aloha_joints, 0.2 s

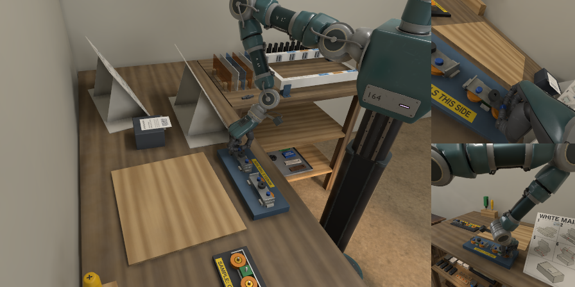R joints 22 100 -101 136 -26 -56 134, 200 -372 39, 1 0 -100, 87 -49 0, 2, tips 19 36 104, 18 59 106, 6 45 63, -10 42 56, -22 42 51. Torso joints 811. Base. Camera 968 118 754, -63 -49 -60, -64 77 4
[0.392, 1.751, -1.759, 2.366, -0.457, -0.973, 2.340, 0.02, 0.019, 0.036, 0.104, 0.018, 0.059, 0.106, 0.006, 0.045, 0.063, -0.010, 0.042, 0.056, -0.022, 0.042, 0.051, 0.811, 0.000, 0.000, 0.000]

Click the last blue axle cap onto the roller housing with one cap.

[0.391, 1.746, -1.756, 2.363, -0.438, -0.972, 2.327, 0.00, 0.021, 0.059, 0.089, 0.024, 0.033, 0.089, 0.006, 0.045, 0.063, -0.010, 0.042, 0.056, -0.022, 0.042, 0.051, 0.810, 0.000, 0.000, 0.000]
